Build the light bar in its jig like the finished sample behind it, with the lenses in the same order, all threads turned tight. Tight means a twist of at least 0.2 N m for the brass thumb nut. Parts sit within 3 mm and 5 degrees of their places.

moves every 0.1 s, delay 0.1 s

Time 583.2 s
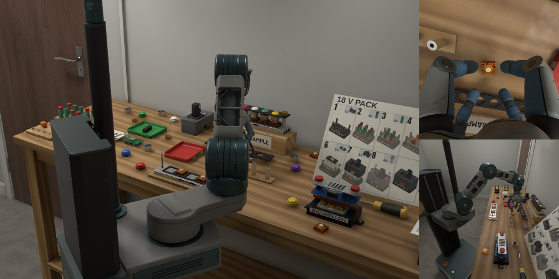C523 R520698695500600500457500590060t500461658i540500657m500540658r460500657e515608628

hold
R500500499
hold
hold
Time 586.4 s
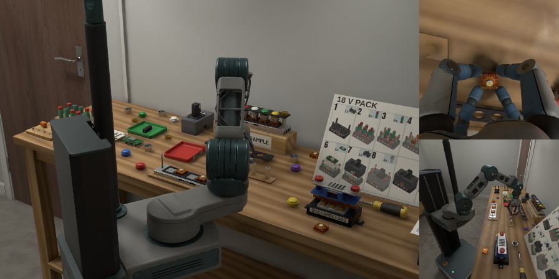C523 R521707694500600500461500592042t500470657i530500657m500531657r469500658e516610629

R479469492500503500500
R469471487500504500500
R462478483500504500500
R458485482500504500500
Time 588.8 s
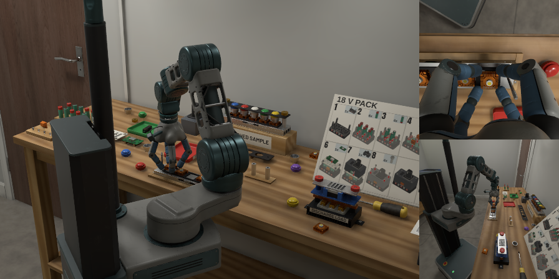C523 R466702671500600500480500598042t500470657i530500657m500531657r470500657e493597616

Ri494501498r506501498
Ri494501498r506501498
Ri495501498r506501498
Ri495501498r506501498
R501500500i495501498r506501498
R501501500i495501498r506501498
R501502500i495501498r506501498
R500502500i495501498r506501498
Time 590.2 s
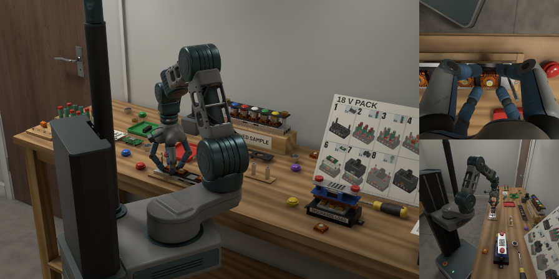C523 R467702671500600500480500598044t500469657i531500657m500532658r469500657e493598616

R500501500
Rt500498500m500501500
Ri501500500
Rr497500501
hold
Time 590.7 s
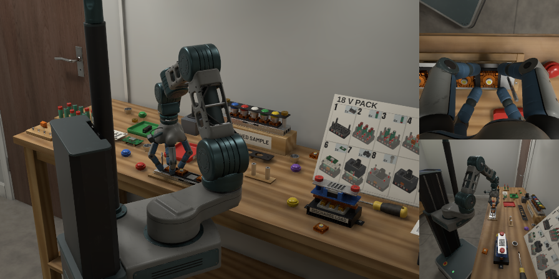C523 R466703671501600500480500598050t500466657i534500657m500534657r467500657e493598617

Rr496500501
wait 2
R501494500r496500501
R502486499t500495501i505500500m500505500r491500501
R508478495500501501500r494500500
R516475488i505500500r497500499
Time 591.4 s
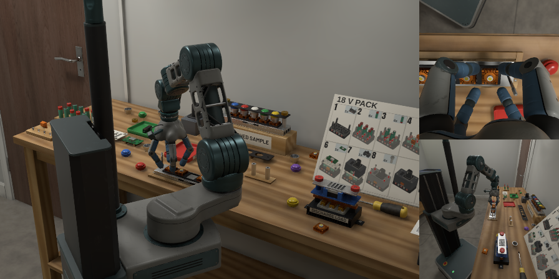C523 R468697670500600500481500598056t500462658i537500658m500537658r460500658e495596613

R528479479500502500500t500498500
R538484472r501500500
R543490469500502500500
R543494468500502500500
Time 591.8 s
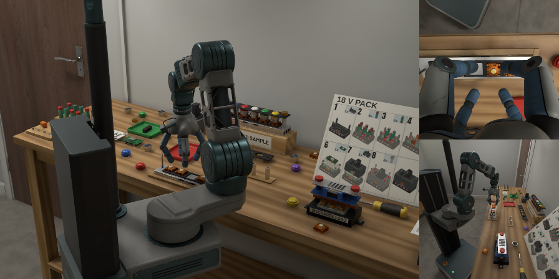C523 R482690659500600501483499599060t500460658i540500658m500539658r460500657e505591599

R543497468499502500500
R543498468499502499500
R544499468499502499500
R544499468499502500500
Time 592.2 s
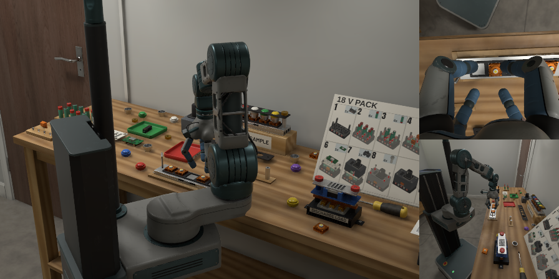C523 R499689647500600500486500599060t500460658i540500658m500539658r460500658e511589587

R543500468499502500500
R543500468500502500500
R543500468500502499500
R544500468500502499500
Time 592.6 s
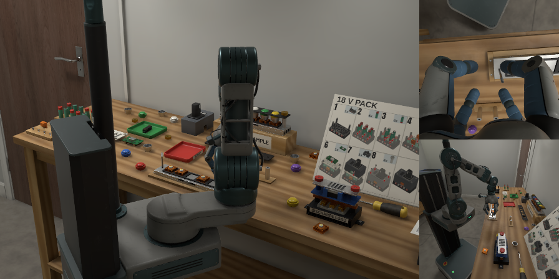C523 R520689631500600501489499599060t500460658i540500658m500539658r460500658e517588569

R544500468499502500500
R543500468499502500500
R543500468499502499500
R543500468500503499500
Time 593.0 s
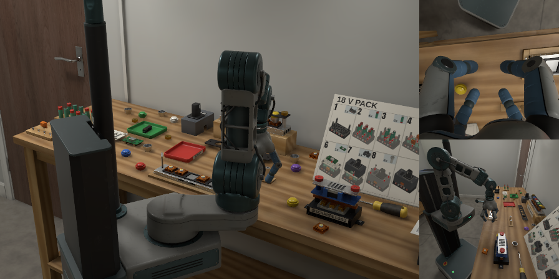C523 R536689619499600500491500600060t500460658i540500658m500539658r460500658e518588561

R544500468
R544500468500502499500
R543501469499502499500e509502491
R543503469499502500500e512502494
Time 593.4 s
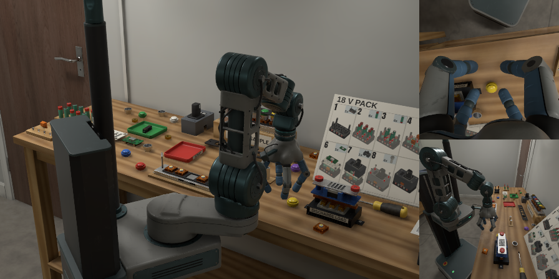C523 R555689606500600500494500600060t500460658i540500658m500539658r460500658e518588555

R543506467500502500500
R542509470500502499500
R535512474500502499500
R527515480500502499500
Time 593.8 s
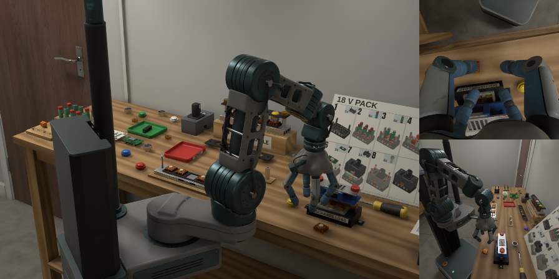C523 R573692592499600500497500600060t500460658i540500658m500539658r460500658e524589553

R517515488
R508513494
R503508498
hold
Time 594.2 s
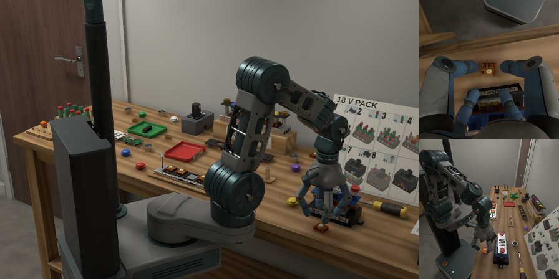C523 R579698588500600500498500600060t500460658i540500658m500539658r460500658e530591554

hold
hold
R499501501t500503499i496500499m500496499r504500499
R499504501t500504498i494500498m500494498r507500498
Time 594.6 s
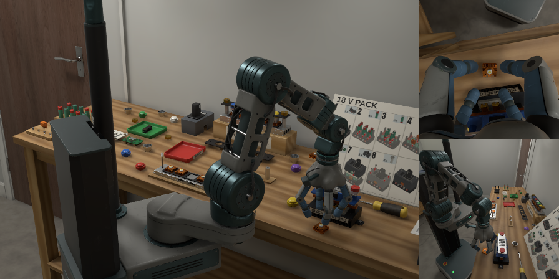C523 R579699588500600500498500600059t500461658i539500657m500539657r461500658e531591554

R500505501t500502499i497500499m500497499r503500499
R500505501t500503500i496500499m500496499r504500499
R500505501500501500500
R500506500t500499501i502500501m500502501r498500501
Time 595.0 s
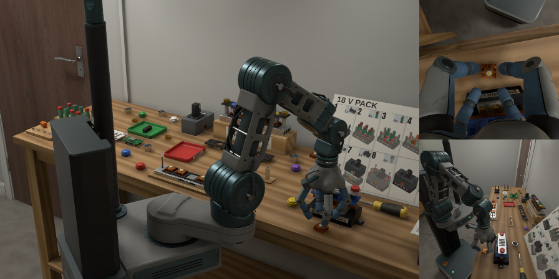C523 R579701588500600500499500600052t500464657i535500656m500535656r465500656e532591555

R500506500
R500506500
R500506500
R500506500
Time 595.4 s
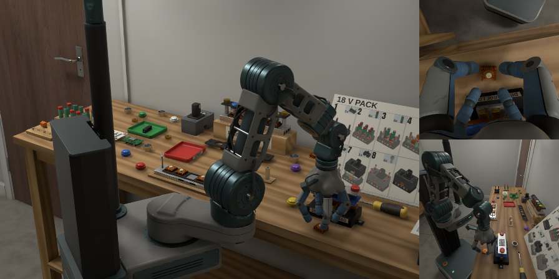C523 R579703588500600500499500600055t500463657i537500657m500537657r463500657e533592556

R500505500
R500505500
R500506500
R500506500
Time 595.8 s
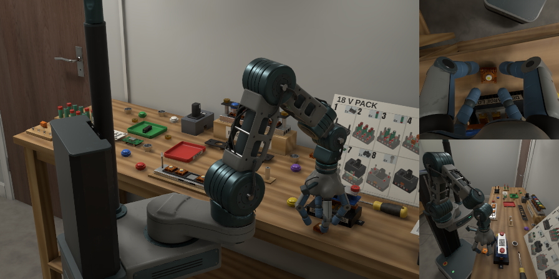C523 R579706588500600500499500600055t500463657i537500657m500537657r463500657e535593557

R500506500
R500505500
R500505500
R500506500
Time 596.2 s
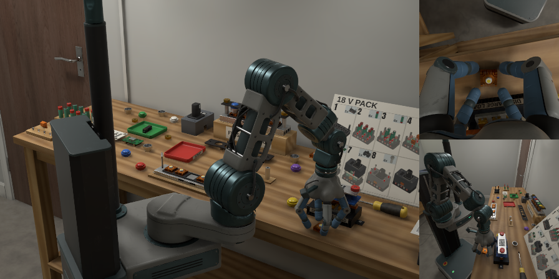C523 R579708588500600500499500600055t500463657i537500657m500537657r463500657e536593558

R500505500
R500502500
R500500500
hold
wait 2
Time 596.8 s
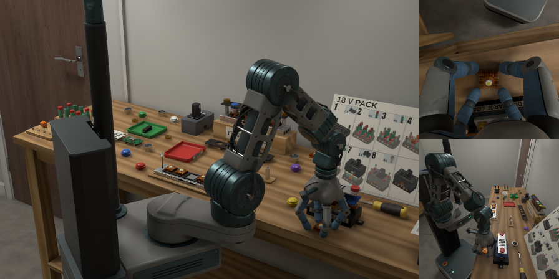C523 R579709588500600500499500600055t500463657i537500657m500537657r463500657e536594559

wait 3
Rt500505500i496500500m500496500r505500500
hold
Ri496500500m500496500
Rt500505500i496500500m500496500r505500500
Rt500505500i496500500m500496500r505500500
Ri496500500m500496500
